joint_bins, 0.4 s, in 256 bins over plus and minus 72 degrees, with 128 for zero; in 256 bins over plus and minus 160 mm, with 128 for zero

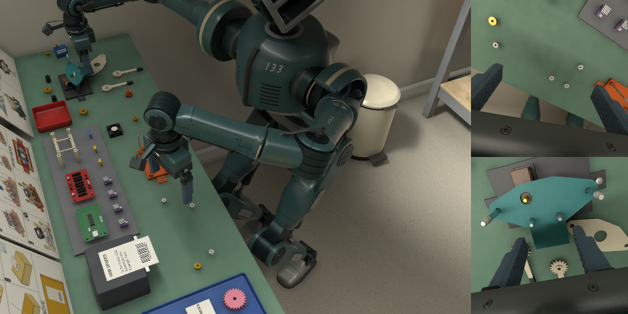R joints -44 92 55 96 -87 101 25, 371 -517 891, 0 0 -100, -29 -96 0, 56. L joints 109 28 -89 79 -75 103 -127, 508 134 991, 0 0 -100, 0 -100 0, 110. Torso joints 258. Base. Camera 899 772 1839, -47 -51 -72, -75 66 2

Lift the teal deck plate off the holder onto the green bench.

127 127 126 129 127 125 129 131 128 128 128 128 128 128 128 255 128 128 128 128
